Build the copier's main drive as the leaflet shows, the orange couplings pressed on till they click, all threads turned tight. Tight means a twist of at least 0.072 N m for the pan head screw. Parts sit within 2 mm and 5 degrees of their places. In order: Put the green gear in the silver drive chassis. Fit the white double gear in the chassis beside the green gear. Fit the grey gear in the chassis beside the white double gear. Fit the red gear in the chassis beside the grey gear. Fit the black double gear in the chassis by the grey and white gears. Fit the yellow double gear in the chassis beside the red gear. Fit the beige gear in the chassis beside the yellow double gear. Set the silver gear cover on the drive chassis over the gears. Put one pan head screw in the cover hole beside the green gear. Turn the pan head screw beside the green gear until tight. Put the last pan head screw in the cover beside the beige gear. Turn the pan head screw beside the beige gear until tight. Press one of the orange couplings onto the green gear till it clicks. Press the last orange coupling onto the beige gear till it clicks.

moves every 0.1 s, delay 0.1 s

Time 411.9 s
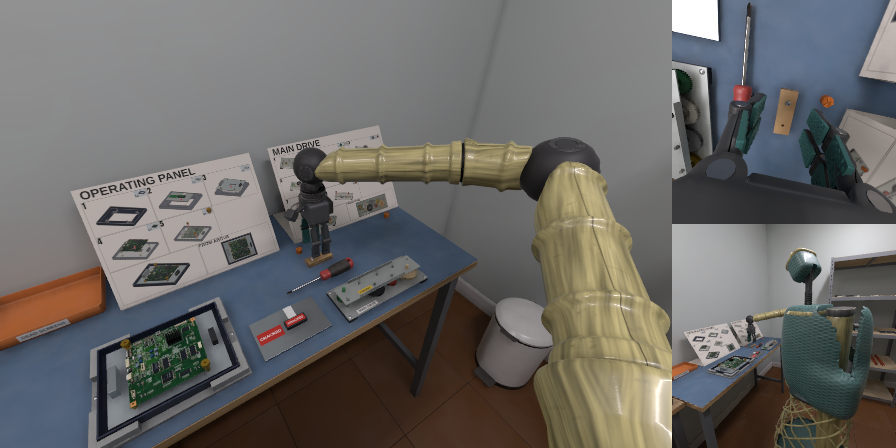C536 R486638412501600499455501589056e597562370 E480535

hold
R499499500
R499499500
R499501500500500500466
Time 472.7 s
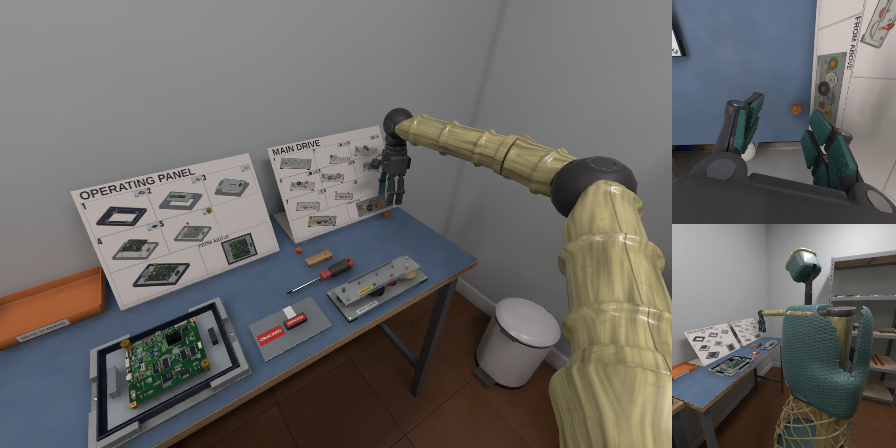C536 R544630464500600498471502596061e611568365 E480535

R498504508501490499500
R497508507500496500500
R499511507500499500500
R499513505e496510503
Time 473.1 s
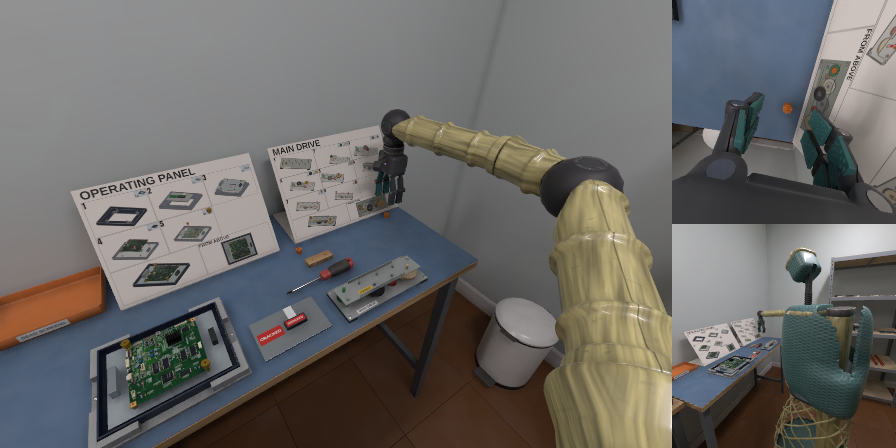C536 R544632468501600498454502589061e608570367 E480535

R500514502
R500513500
R499511499
R498506499
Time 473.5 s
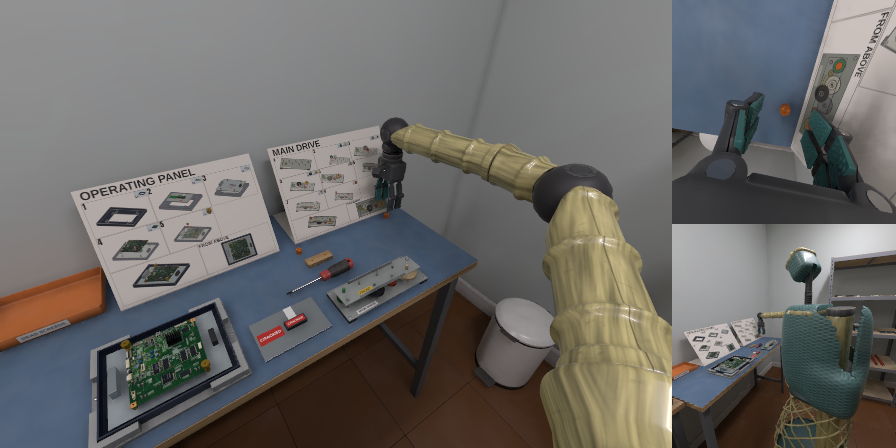C536 R544639469501600499454502589061e606573368 E480535

hold
hold
hold
hold
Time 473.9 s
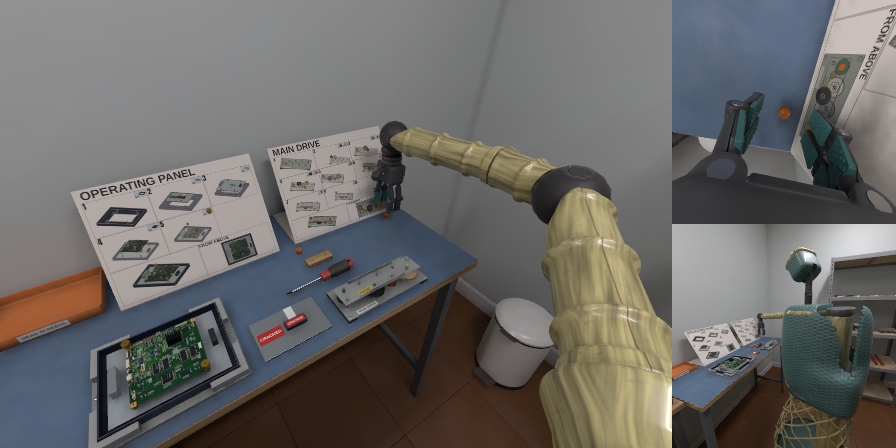C536 R544640469501600499454502589061e606574368 E480535

hold
R501505501500500500467
R502510502
R502515502
R501517502
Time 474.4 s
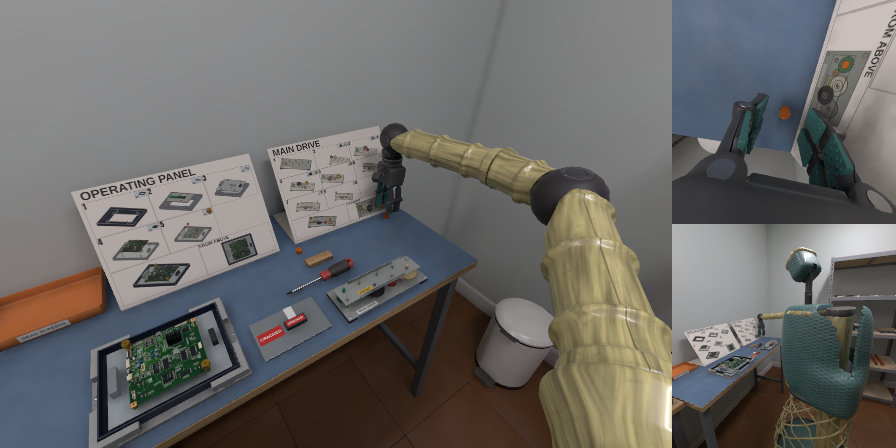C536 R544643470501600499454502589040e606575368 E480535

R500515501
R500510500
hold
R500500499
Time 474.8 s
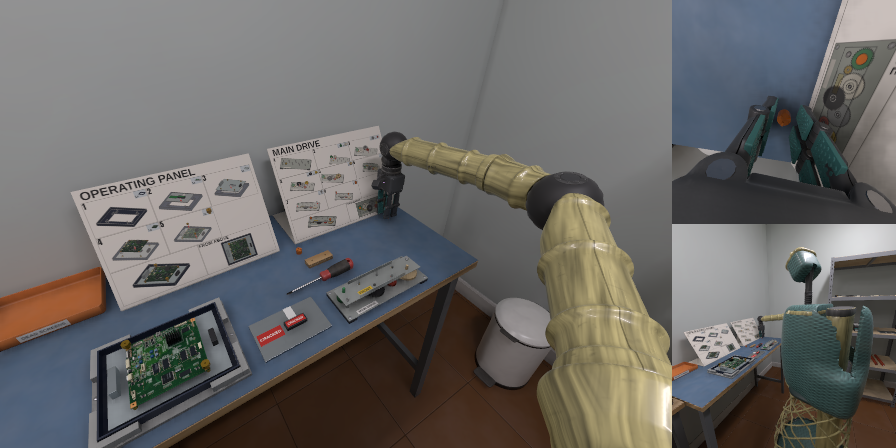C536 R545649471501600499454502589028e605578368 E480535

R499499499501500500472
hold
R500499500500500500500
hold
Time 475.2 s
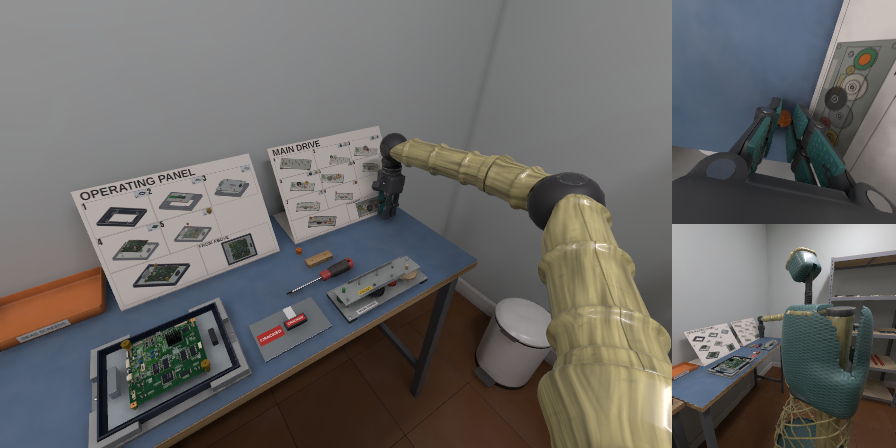C536 R545649470501600499454501589014e606578368 E480535

hold
hold
R499491499
R499480499
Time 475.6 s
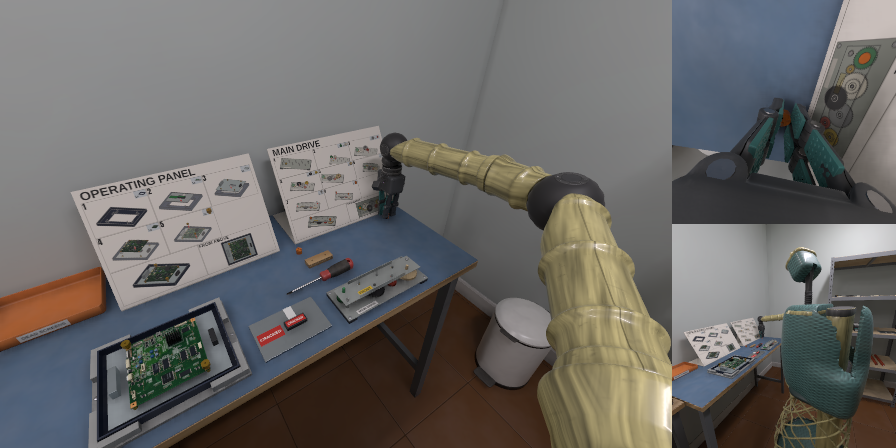C536 R545649471501600499454501589013e606578368 E480535

R499466497
R497458493
R491460481500503500500
R490475477500505500500
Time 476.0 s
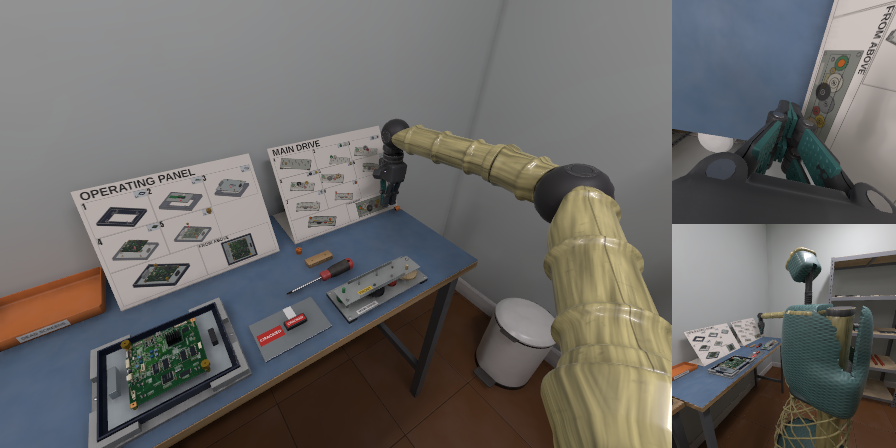C536 R544636469501600499454501589000e607572367 E480535

R495491486
hold
hold
R501500500499500500500
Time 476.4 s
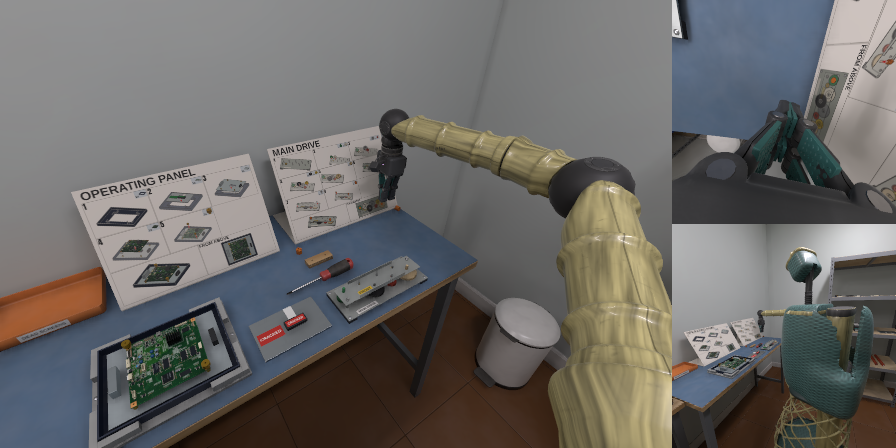C536 R542630463501600500458500591000e611569365 E480535

hold
hold
hold
R504501504500499500540
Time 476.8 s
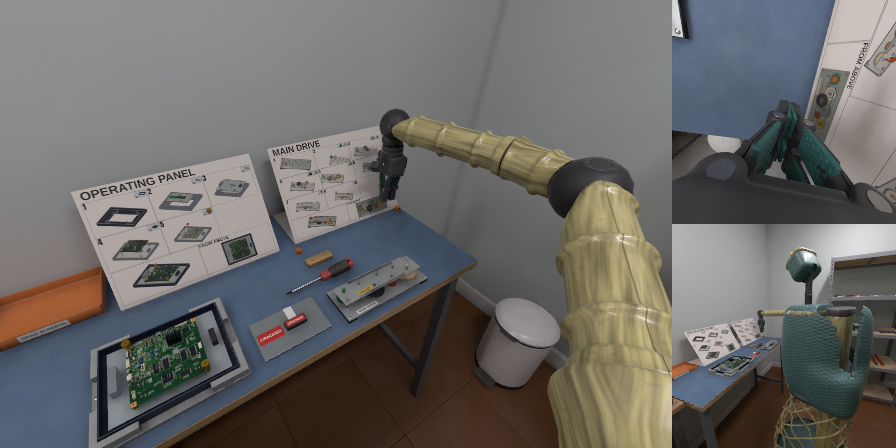C536 R542630463501600499458501591000e611569365 E480535

R510502508500497500540
R515504513500496500540
R519506516500495500533
R519507517500494500500
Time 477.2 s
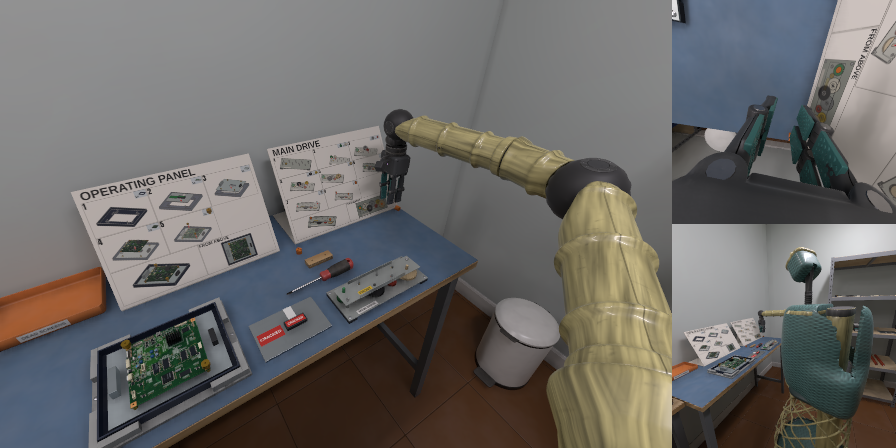C536 R546631467501600499454502589039e610570366 E480535

R518506515501495500500
R514504511501496499500
R510502507
R504501504500499500500
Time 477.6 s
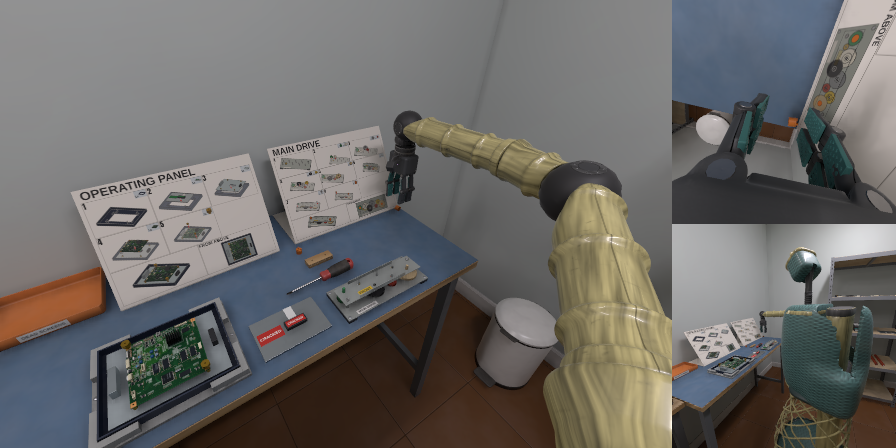C536 R554634474501600499448501585050e608571367 E480535

hold
hold
hold
hold
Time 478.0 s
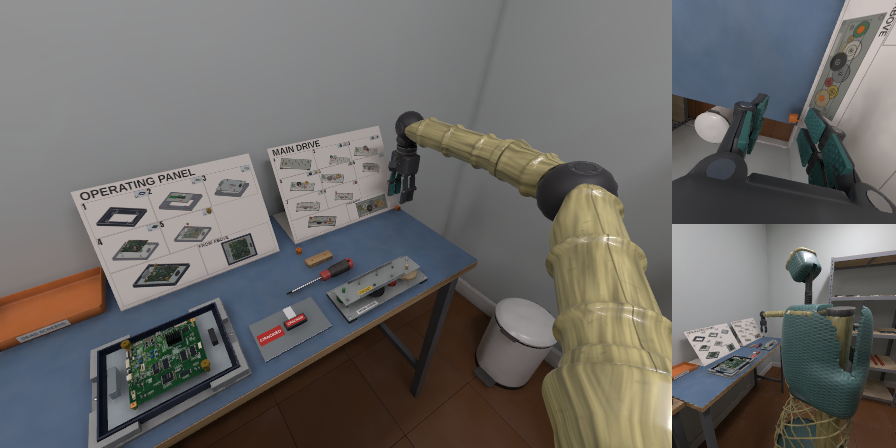C536 R555635475500600499447501585050e607572367 E480535

hold
hold
R499499499
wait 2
R499499500
hold
R499499499500501499494
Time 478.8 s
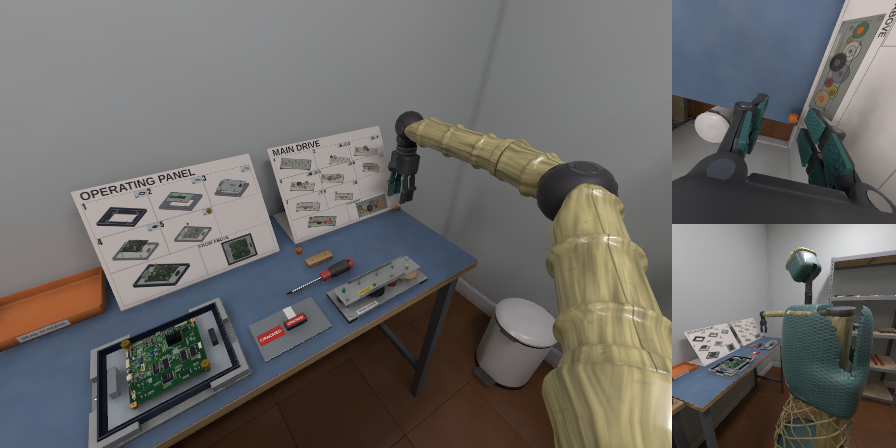C536 R555635475501600499447501585050e607572367 E480535

R500499499500506500500
R500499500500512500500
R500499500500521500500
R500499500500530500500
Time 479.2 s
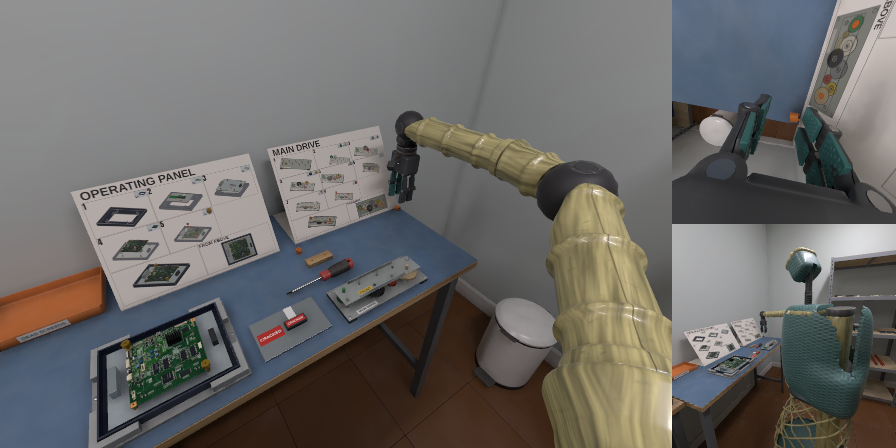C536 R555635475501600499455502589044e607571367 E480535

R500499501500534500500
R500499501500535501500
R500500500500536501500
R501500500500537500500e501502500
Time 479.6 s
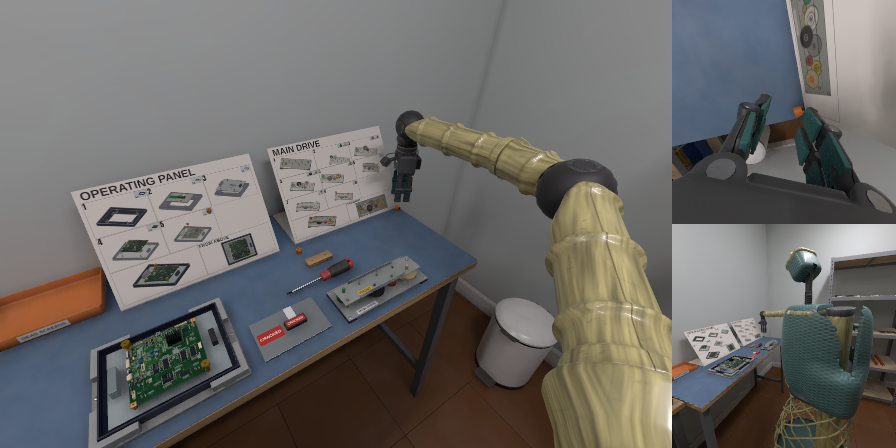C536 R555634475500600498503502600044e607571367 E480535

R501499501500536500500
R501499501500536500500
R501499501500536500500
R500499500500536500500
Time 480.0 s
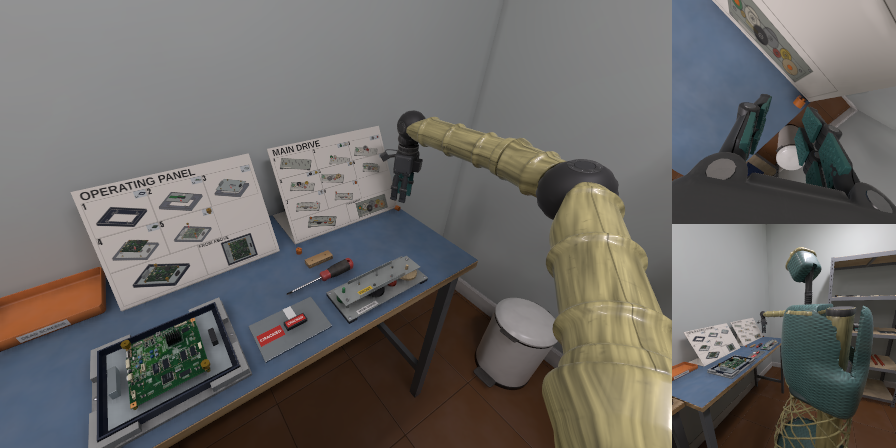C536 R556635476499600499556501583044e607571367 E480535

R500499500500536500500
R501499501500536500500
R501499501500536500500
R500499500500536500500
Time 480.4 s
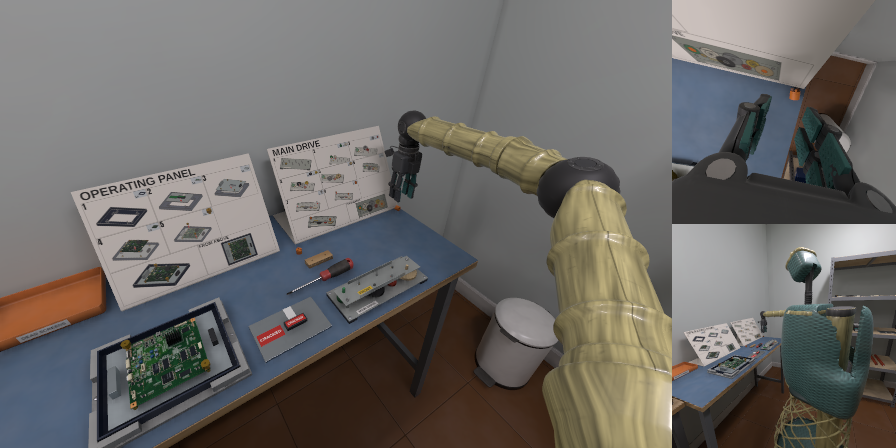C536 R557635476499600499591501541044e607570367 E480535

R500499500501536500500e502502500
R501499501501536500500
R502500501500536500500
R501499501500536500500
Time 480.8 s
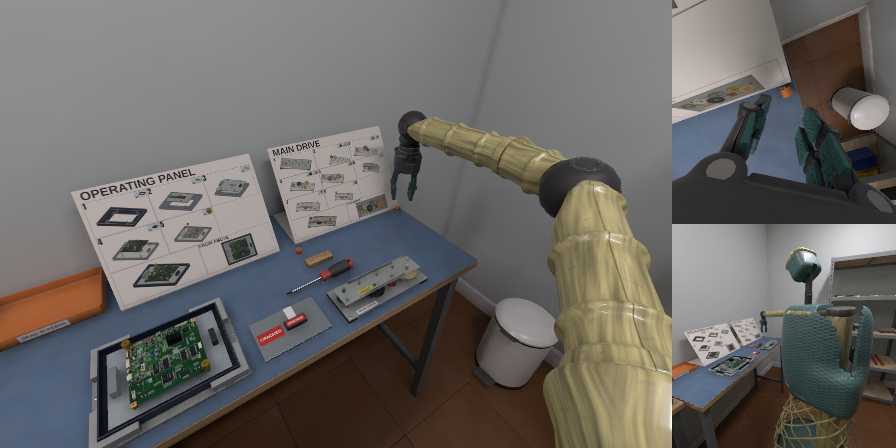C536 R557635477500600501599501486044e607570367 E480535

R500499500500537500500
R500498500500537500500
R501499501500536500500
R501500501500536500500
